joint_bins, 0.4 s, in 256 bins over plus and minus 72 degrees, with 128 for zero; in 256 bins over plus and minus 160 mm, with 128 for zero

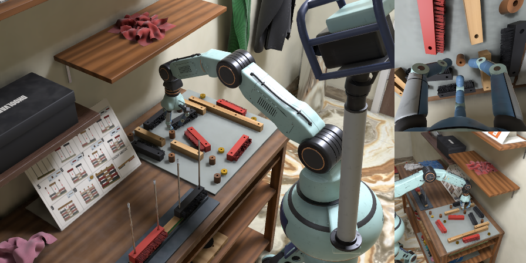R joints 37 55 59 5 60 -56, 513 -393 92, 1 0 -100, 96 29 1, 37, tips 0 -27 147, 23 13 147, -23 13 146. Torso joints 285. Base. Camera 220 1181 1289, 10 -78 -61, -99 -12 -1

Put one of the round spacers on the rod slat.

128 137 120 128 127 128 68 128 128 128 128 128 128 128 128 128 128 128 128 128
